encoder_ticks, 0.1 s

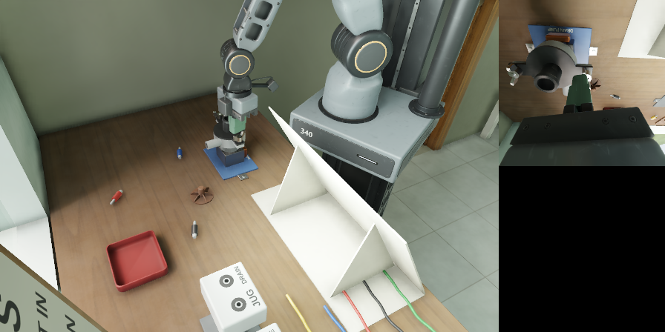R joints 40 17 139 0 24 -28, 290 -192 153, 1 0 -100, 20 98 0, 0. Torso joints 575. Base. Camera 904 331 722, -59 -47 -66, -62 78 1
2500,2237,3625,2048,2325,1724,0,575,0,0,2048

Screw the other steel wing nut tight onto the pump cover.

2519,2241,3619,2047,2328,1792,0,575,0,0,2048
